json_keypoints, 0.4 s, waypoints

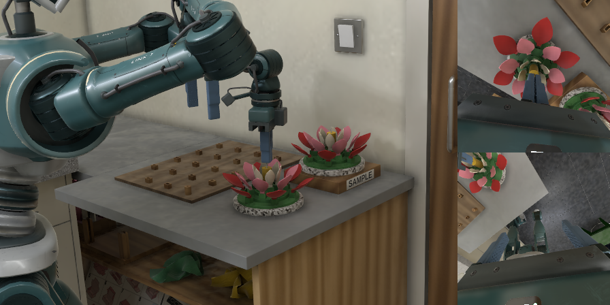R 322 -144 1148, 0 0 -100, 0 -100 0, 110. L 518 14 974, -2 2 -100, 65 76 0, 1. Base. Camera -133 -1489 1472, 34 90 -28, 93 -37 -6
{"right": {"points": [321.8, -144.7, 1268.0, 321.7, -79.5, 1148.1, 321.5, -209.5, 1147.9]}, "left": {"points": [520.5, 12.2, 1094.1, 524.7, 22.1, 974.1, 510.8, 6.1, 974.2]}, "base": [0.0, 0.0, 0.000]}

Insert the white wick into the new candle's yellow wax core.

{"right": {"points": [321.7, -144.7, 1268.0, 321.7, -79.5, 1148.1, 321.5, -209.5, 1147.9]}, "left": {"points": [520.4, 12.2, 1086.1, 524.3, 21.7, 966.1, 511.2, 6.5, 966.2]}, "base": [0.4, 0.1, 0.000]}
